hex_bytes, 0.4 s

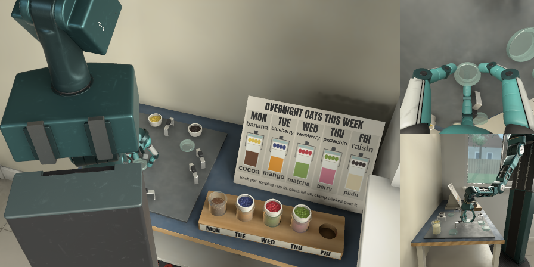R -236 1185 1074, 0 100 0, -100 0 8, 50, tips 0 -33 152, 29 17 152, -29 17 152. Base. Camera 2012, -2 70 72, 100 2 0

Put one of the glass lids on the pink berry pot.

83877D709800800800C518008197FA7DE7F27F381A7ED7F4800800800
